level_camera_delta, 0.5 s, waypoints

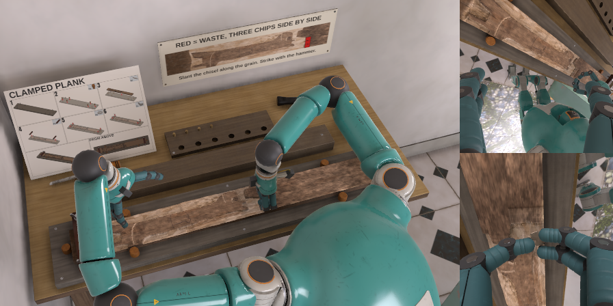R 104 1315 912, -1 100 4, 30 4 -95, 3, tips 0 -11 129, 12 11 131, -12 8 130. L -224 1115 779, 32 91 27, 63 -42 65, 126, tips 0 75 145, 12 -74 147, -12 -75 147. Base. Camera 1376, 0 77 64, 100 0 0

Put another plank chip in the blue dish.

R524500530500500500497t500503498i500497498m500499500 L500500501t500501500i500500500m500499500 B500500500
